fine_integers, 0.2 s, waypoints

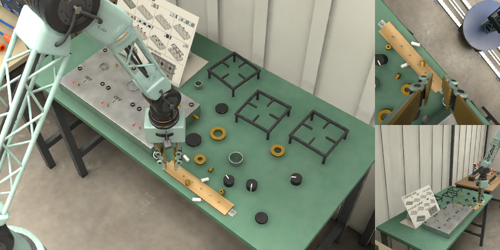R 612 -81 100, 0 2 -100, -66 75 2, 27. Camera 22 -810 1435, 43 46 -78, 67 -74 -6
61196,-8107,10043,-11035,29351,380,2661

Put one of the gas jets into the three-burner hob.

61524,-12965,7443,-12196,28935,81,2657
